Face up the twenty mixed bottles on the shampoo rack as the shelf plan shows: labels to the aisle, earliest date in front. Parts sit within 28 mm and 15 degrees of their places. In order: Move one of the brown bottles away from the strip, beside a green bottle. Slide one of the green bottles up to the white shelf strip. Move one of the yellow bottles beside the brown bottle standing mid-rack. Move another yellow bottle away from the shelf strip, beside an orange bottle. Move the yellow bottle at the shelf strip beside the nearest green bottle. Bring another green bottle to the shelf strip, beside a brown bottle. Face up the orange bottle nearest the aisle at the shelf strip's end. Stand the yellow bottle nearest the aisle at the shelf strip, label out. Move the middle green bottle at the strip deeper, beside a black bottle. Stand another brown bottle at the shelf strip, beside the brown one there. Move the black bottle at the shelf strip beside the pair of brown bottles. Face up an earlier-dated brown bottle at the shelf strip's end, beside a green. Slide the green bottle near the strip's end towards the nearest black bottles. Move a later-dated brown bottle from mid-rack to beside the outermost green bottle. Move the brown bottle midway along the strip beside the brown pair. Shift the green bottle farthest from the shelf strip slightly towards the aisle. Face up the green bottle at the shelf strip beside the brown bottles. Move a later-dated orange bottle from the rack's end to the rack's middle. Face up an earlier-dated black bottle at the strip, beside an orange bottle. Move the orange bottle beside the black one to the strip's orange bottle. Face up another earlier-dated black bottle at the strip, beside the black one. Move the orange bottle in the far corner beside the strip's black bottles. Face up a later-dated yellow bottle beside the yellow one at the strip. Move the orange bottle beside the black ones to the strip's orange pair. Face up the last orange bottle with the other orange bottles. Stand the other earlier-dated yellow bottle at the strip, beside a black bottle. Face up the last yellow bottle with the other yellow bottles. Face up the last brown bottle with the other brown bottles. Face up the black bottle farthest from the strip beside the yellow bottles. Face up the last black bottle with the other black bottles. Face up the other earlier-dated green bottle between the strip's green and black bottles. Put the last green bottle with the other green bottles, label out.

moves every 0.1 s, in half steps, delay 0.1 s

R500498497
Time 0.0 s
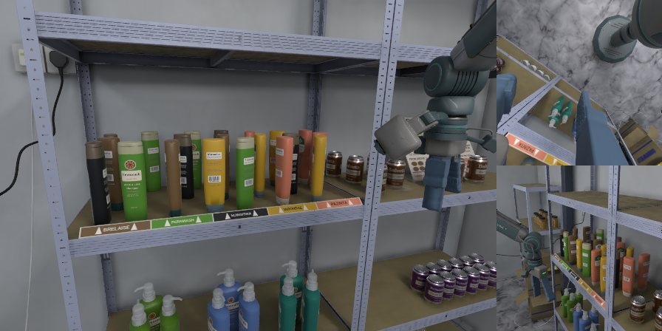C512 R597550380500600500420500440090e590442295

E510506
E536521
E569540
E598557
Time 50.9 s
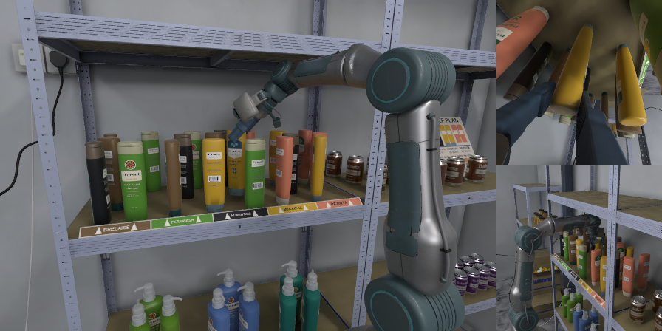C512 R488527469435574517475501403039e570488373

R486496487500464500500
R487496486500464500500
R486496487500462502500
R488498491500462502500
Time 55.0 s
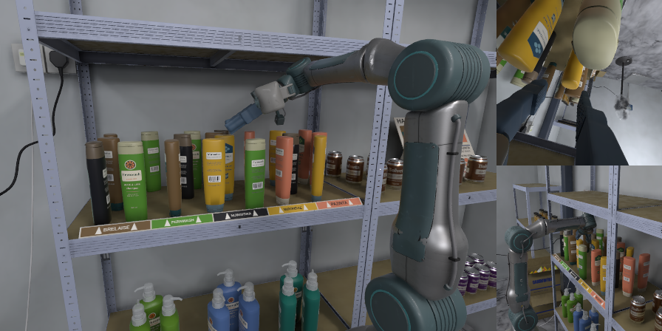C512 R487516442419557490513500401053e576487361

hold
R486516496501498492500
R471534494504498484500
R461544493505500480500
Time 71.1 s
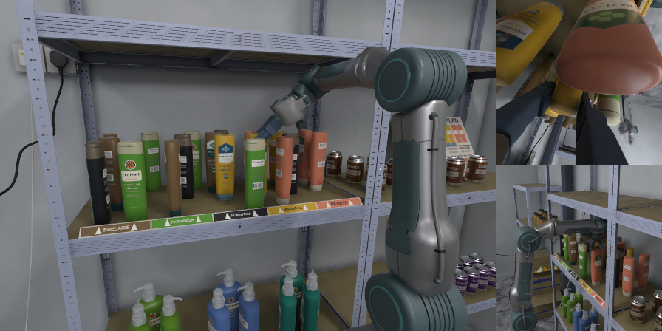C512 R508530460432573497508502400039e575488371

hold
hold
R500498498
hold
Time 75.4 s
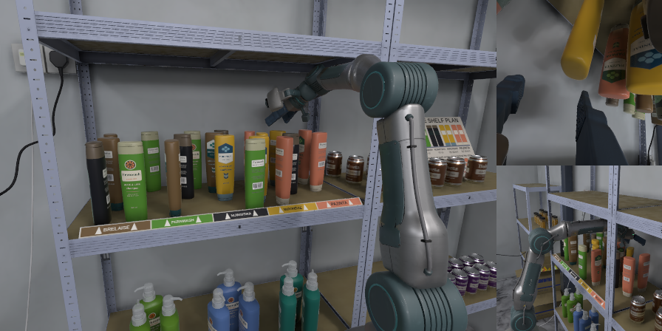C512 R521516515441557557431501428082e571491385

B500536499
R497498497 B501544499
B501551500
B501558499
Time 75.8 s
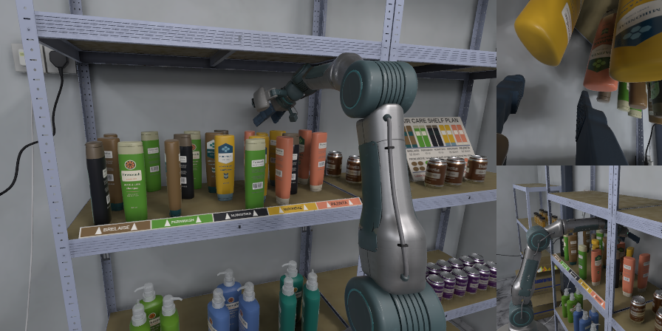C512 R505516510441557557431501428082e554491380

B500563499
B500567499
B501570499
B501572499
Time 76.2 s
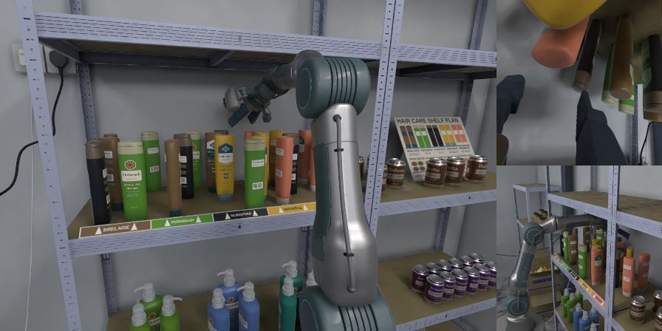C512 R480516503441557557431501428082e527491372

B501572499
B501571499
B501569499
B500566499
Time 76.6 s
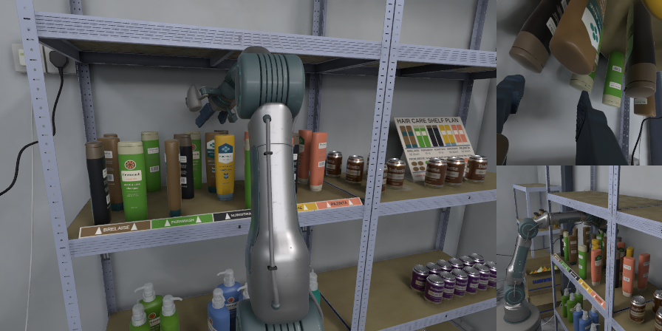C512 R451516494441557557430501428082e499491363

B500561499
B500555499
B501548499
B501540499
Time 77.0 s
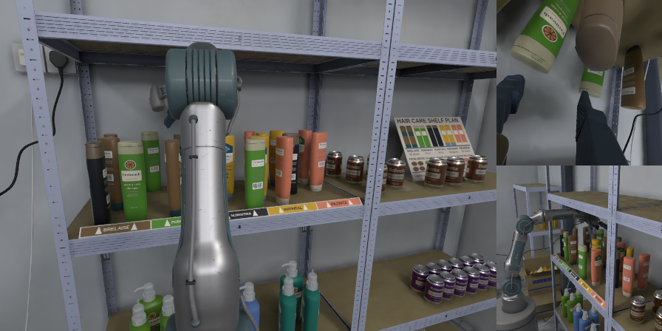C512 R428516487442557558430501428082e476491357

B500531500
B500522500
B500513500
hold
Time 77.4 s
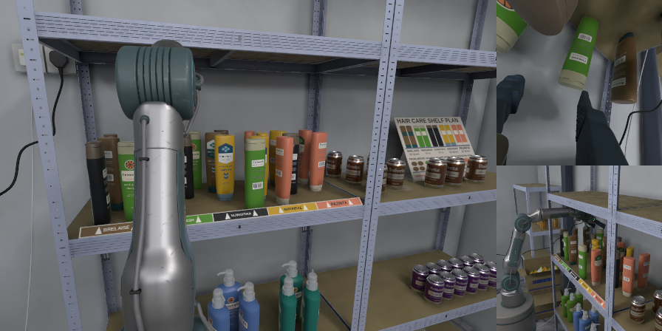C512 R416516484442557558430501428082e466491354

hold
hold
hold
hold
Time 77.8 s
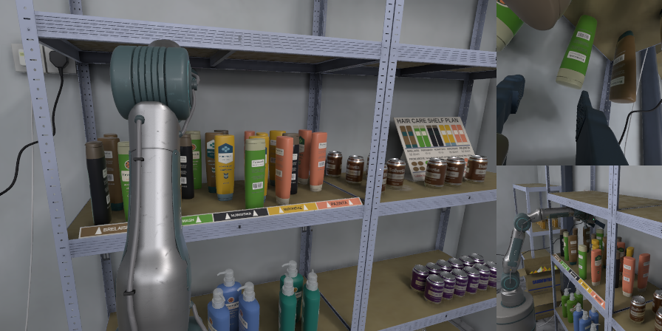C512 R416516484442557558430501428082e466491354

R487510495496500496500
R477524496492500491500
R470536506489500488500
R474542516488500487500
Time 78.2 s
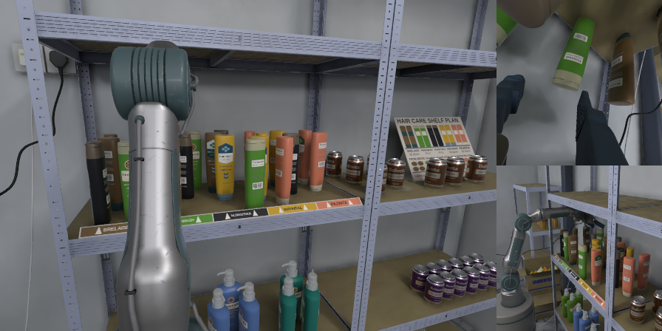C512 R413520484444562555430501428082e464492357

R478542518486500485500
R481536515488500487500
R485528514490500490500
R490524512493500493500
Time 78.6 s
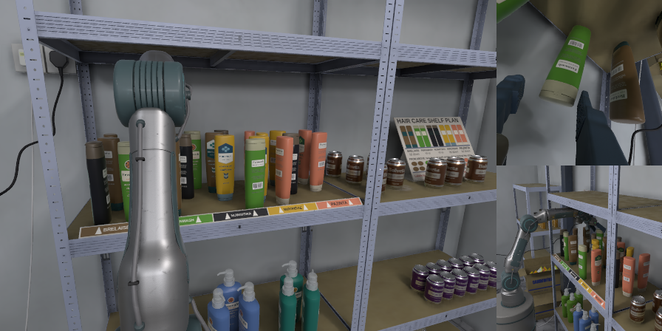C512 R408528488451572549430501428082e461496366

R495516513495500494500
R501510510496500496500
R503504506
hold
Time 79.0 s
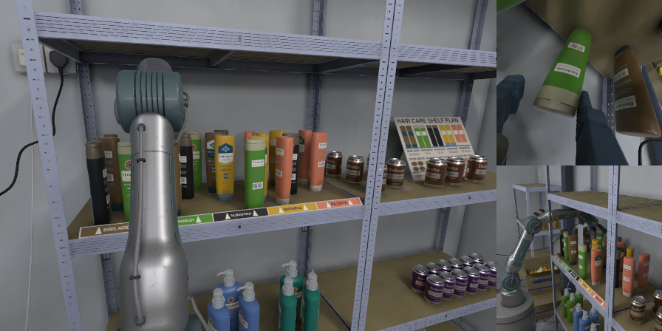C512 R407532491453575546430501428082e459498370

R501498499
R501498499500500500460
R501498499500500500460
R501498499500500500460
hold
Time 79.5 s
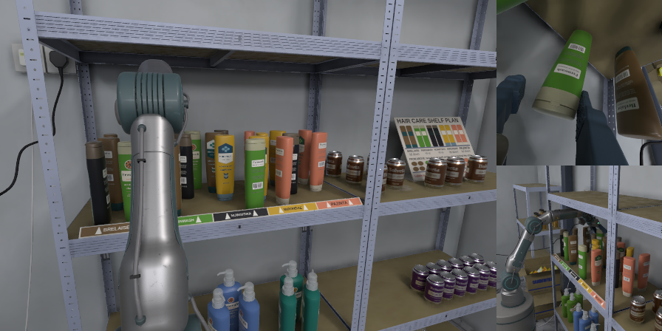C512 R408532491453576546430501428065e459498370

R500498497500500500460
R500498497500500500490
R500494497500500500490
R501482499500500500490
R501470499
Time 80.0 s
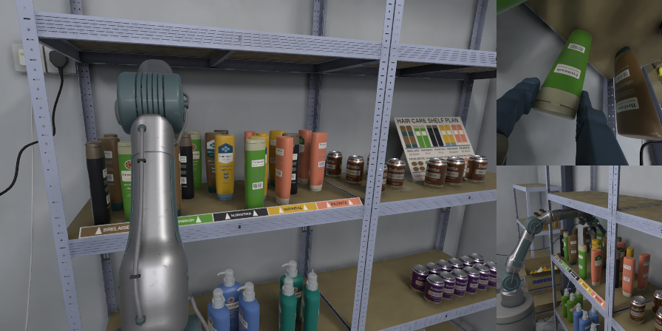C512 R408532491453576546430500428063e459499371

R502474496
R501484496
hold
hold
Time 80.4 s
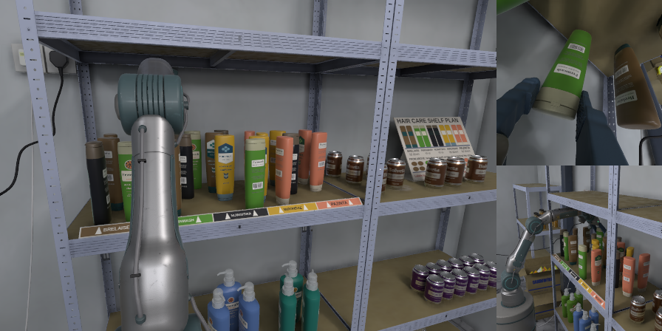C512 R408528491453576546430500428063e459499371

hold
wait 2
R499496496
hold
R499496496
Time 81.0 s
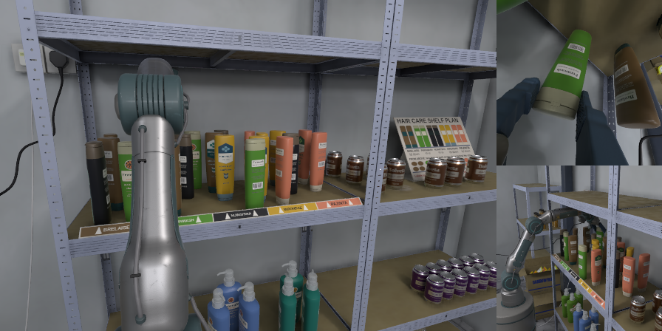C512 R407528491453576546430500428063e459499371

hold
hold
R502496484503508500500
R503496472503518500500
R504494453503526500500
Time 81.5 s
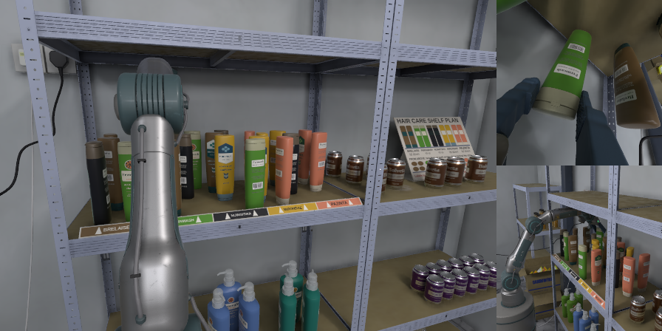C512 R407529490455575548428500431063e459496366

R505494445501532499500
R509496440500536500500
R515494434498538499500
R528496427498538499500
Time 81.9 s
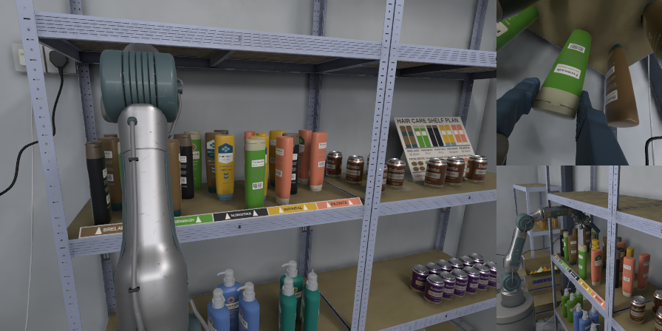C512 R409529479468575558413501450063e461491350

R540494422500538500500
R553496423500536500500
R564496432500536500500
R576498462500532500500
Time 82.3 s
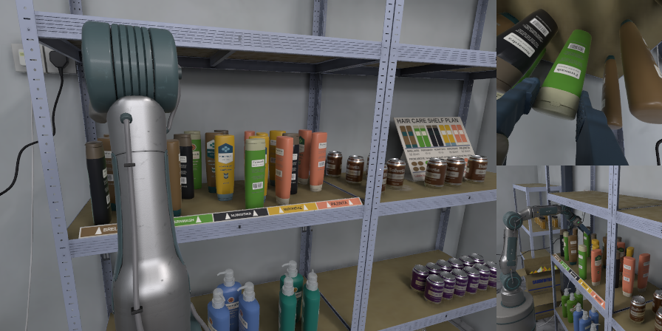C512 R418529463484575565403501476063e466487333

R587496489498528500500
R588498505498522500500
R586496506500516498500
R582496502500514498500
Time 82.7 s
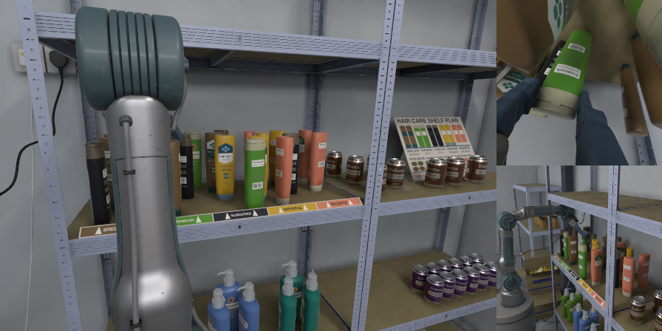C512 R435529461496575566400500494063e469487329

R578494499500512498500
R572496494500508498500
R566496491500506498500
R558496486
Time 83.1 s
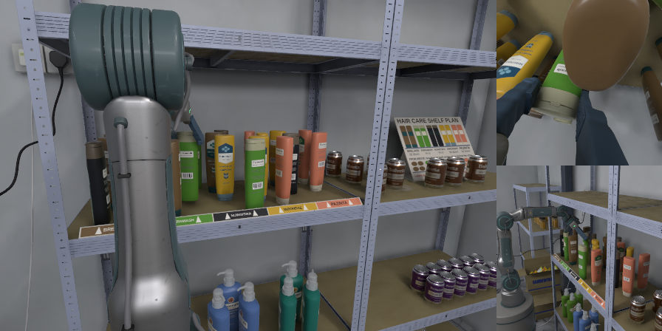C512 R450529461501575566400500501063e470487325

R550494484
R546496476500496500500
R542496466500492500500
R538494446500484498500
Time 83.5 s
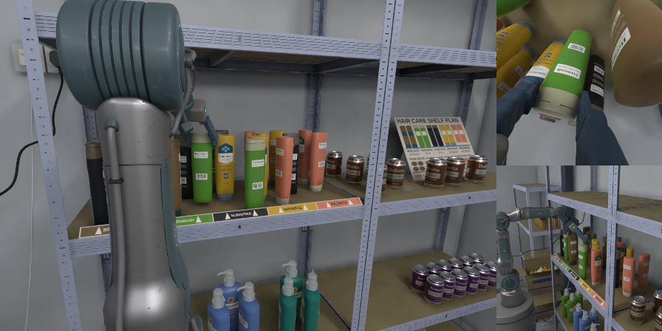C512 R461529457500575566400500500063e471487319

R531494426500474498500
R513496415500470498500
R497498415500470498500
R487502433498476498500
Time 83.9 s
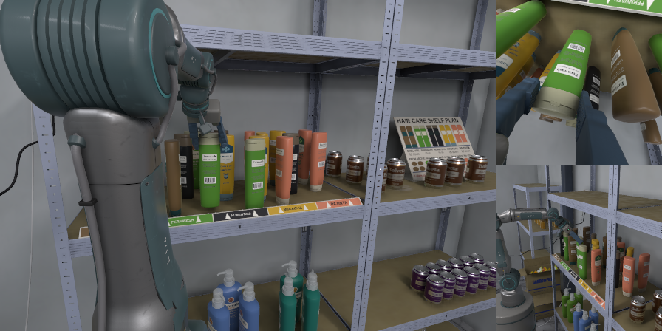C512 R466529442488575565402500481063e469489304

R488504454498484498500
R494508478499492498500
R498510491
R501512498
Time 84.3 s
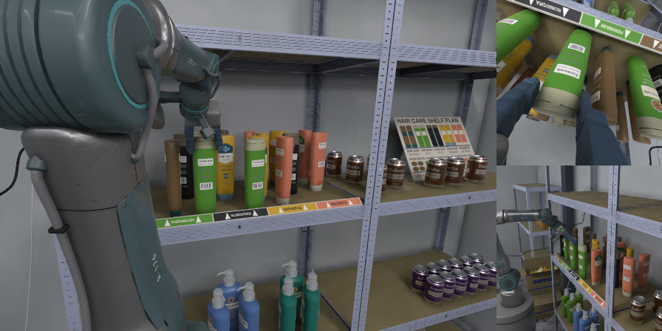C512 R464530434482575563404501471063e468490299

R501508498
R501502496
hold
hold
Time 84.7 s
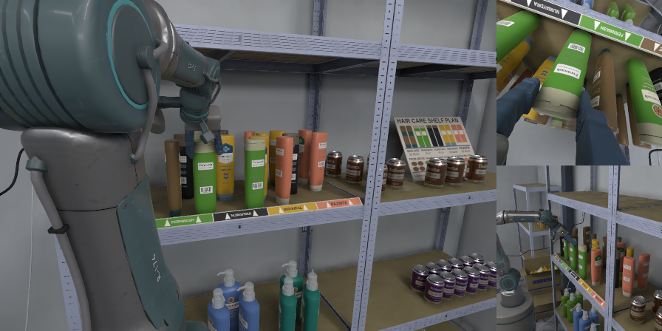C512 R464533434482575563404501471063e468490299

hold
R499498497
hold
hold
hold
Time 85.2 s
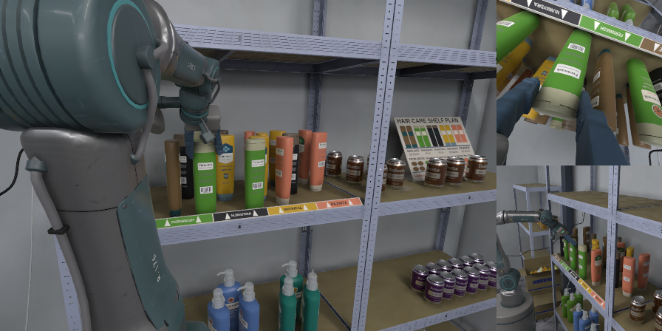C512 R464533434482575563404502472063e468490299

R497500497499500502514
R495500496499500502512
R495500496
hold
hold
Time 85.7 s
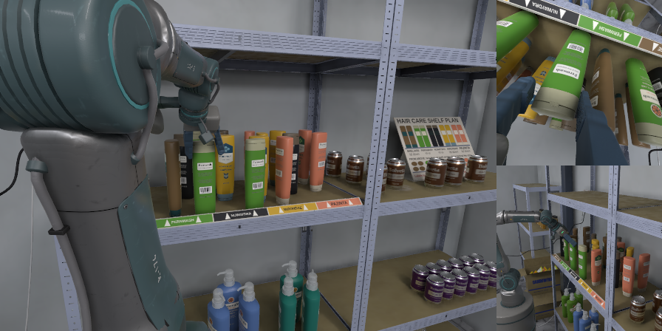C512 R463533434482575563404501472076e468490299

hold
hold
hold
R502480486508500502500
R506462473515500505500
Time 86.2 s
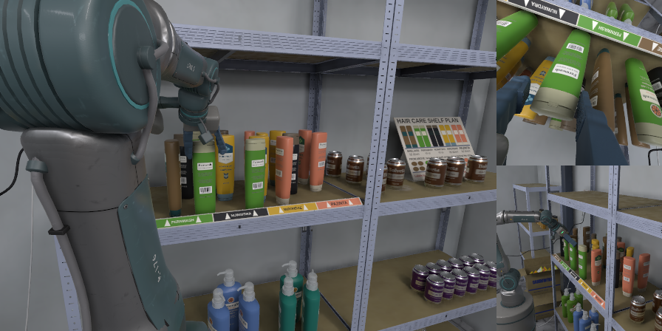C512 R463532433481574564404501471075e468491298

R509448463519500506500
R511448466519500506500
R515450467519500506500
R520452469519502506500
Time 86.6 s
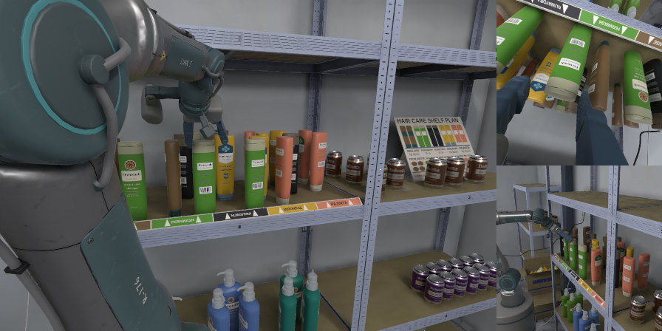C512 R465522426478564574404500471075e464495287

R539462476515508505500
R560478487510512503500
R584490497504516501500
R601498501500520498500
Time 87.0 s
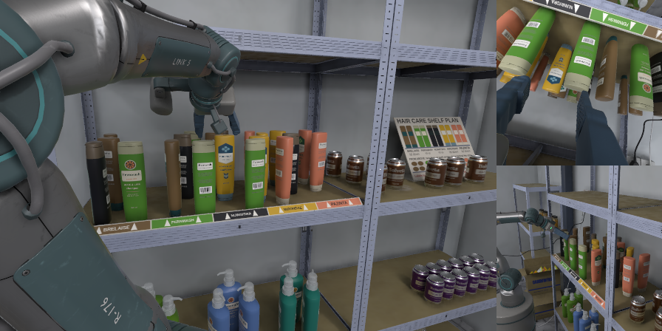C512 R477516422482557580402500479075e454497285

R605508498497522497500
R596522488494520499500
R570550468490514498500
R538576452484508498500
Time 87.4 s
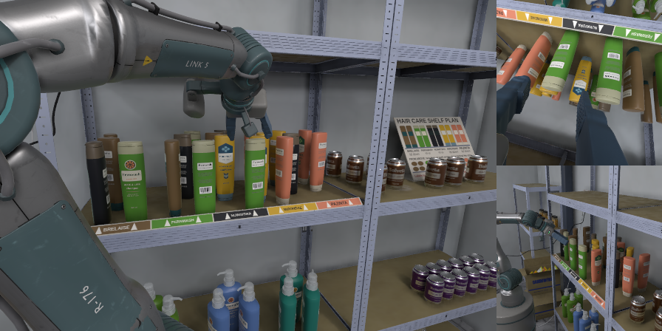C512 R496521420493560580400500491076e447495292

R513594463480504496500
R503604484478502496500
R500610504476500498500
R497608510476500498500
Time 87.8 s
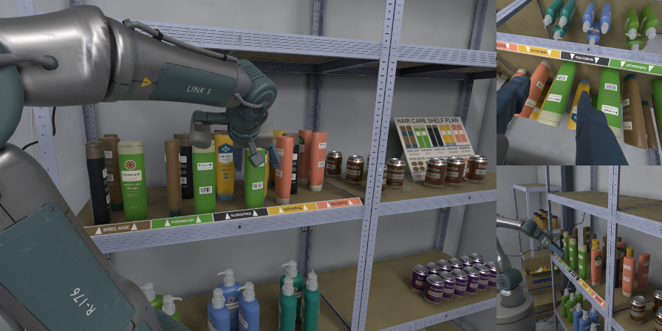C512 R497543416495571570400501492075e448495292

R497606510476500498500
R495604510478500498500
R495602510478500498500
R495594508480500498500
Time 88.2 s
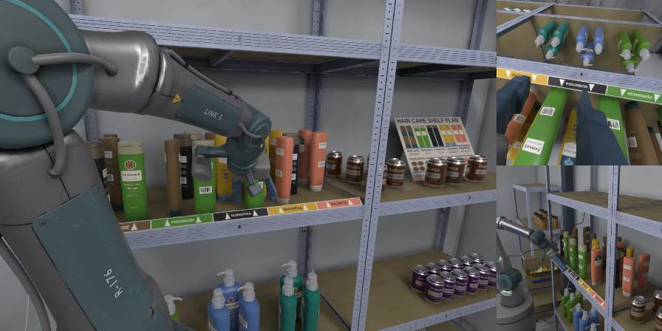C512 R497565418496582558400501492075e457491299

R497576506484500499500
R498556504488500499500
R498530500
R500508498498500500500
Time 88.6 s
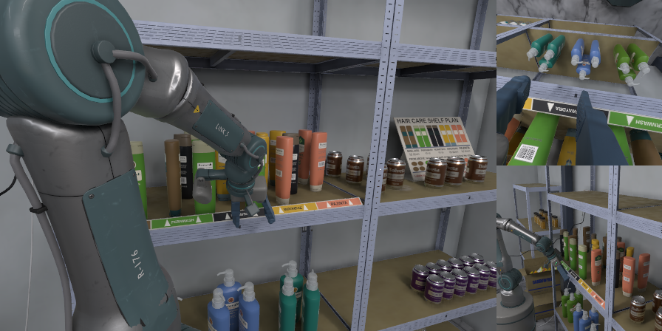C512 R496578420497586550400501492075e462489306

hold
hold
hold
R500476496504500500500
R501450494510500501477
